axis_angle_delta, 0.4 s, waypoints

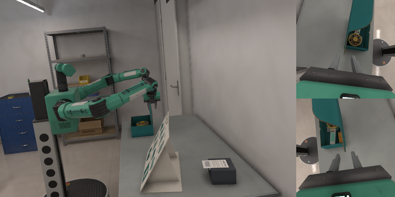R 676 -306 240, 6 50 -86, 99 -12 1, 37. L 723 130 255, -5 -50 -87, -99 12 -1, 36. Base. Camera 390 -1899 647, 16 97 -21, 98 -18 -9

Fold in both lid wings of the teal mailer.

right position: -0.1 0.0 0.0; rotation: 0.98 0.05 0.18 0.1
left position: 0.4 -1.0 -1.5; rotation: -0.38 0.89 -0.25 1.0
base: 0.0 0.0 0.0
